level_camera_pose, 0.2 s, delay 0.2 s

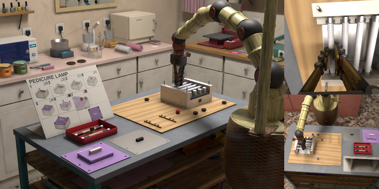R 213 744 2449, 0 100 3, 68 2 -74, 14. Base. Camera 844, 0 31 95, 100 0 0
R553686862500600503568502426014 B500500500

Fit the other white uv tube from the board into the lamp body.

R553685863499600501568501426000
